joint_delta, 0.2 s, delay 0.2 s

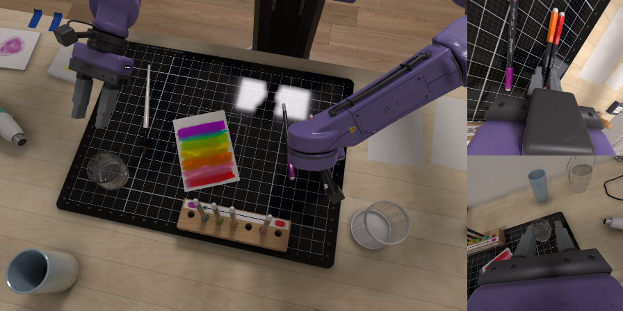R joints 161 40 13 127 -123 -46 -60, 579 -291 933, 84 -12 -53, -14 -99 0, 39. L joints 109 22 58 81 -26 -110 -74, 502 155 793, -30 21 -93, -33 89 31, 16. Torso joints 601. Base. Camera 791 46 1499, -33 -10 -94, -24 97 -2

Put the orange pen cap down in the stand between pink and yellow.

L492493499494493509497500
